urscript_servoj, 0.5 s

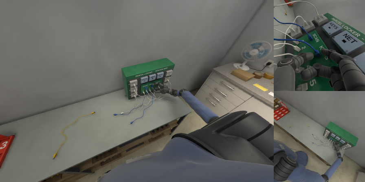R joints 3 45 -2 70 -42 51 54, 769 -536 169, 69 72 12, 30 -43 85, 1, tips 0 -30 173, 15 14 178, -15 -25 119. Torso joints 932. Base. Head -24 47. Camera 127 -42 927, 62 -27 -73, -40 -92 0
servoj([0.0478, 0.7885, -0.0367, 1.2248, -0.7280, 0.8841, 0.9354])
rq_move(253)
set_thumb([0.000, -0.030, 0.173])
set_index([0.015, 0.014, 0.178])
set_middle([-0.015, -0.025, 0.119])
set_torso([0.932])
set_base([0.000, 0.000, 0.0000])
set_head([-0.4121, 0.8187])

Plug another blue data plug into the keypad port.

servoj([0.0487, 0.7880, -0.0377, 1.2233, -0.7281, 0.8842, 0.9354])
rq_move(255)
set_thumb([0.000, -0.029, 0.170])
set_index([0.015, 0.013, 0.179])
